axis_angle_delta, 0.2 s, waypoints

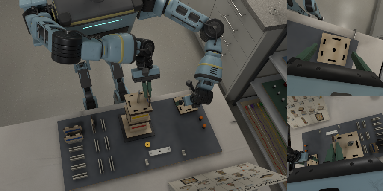R 457 94 304, 57 -7 -82, -12 -99 0, 6. L 434 357 65, -42 4 -91, 7 100 1, 110. Base. Camera 984 -207 1250, -47 25 -84, 38 92 7

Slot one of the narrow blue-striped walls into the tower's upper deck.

right position: 0.0 0.0 0.8; rotation: -0.73 0.69 0.04 0.6; gripper: 1.6
left position: 0.0 0.0 0.0
base: 0.0 0.0 0.0
